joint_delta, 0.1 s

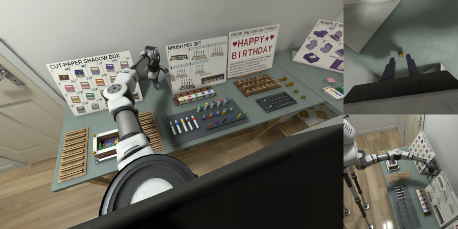R joints -14 83 89 52 -84 -85 83, 903 -143 42, 1 -2 -100, -86 51 -2, 30. Torso joints 664. Base. Camera 238 -24 638, 54 -19 -82, -33 -94 0

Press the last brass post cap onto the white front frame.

R500491502497506508502500
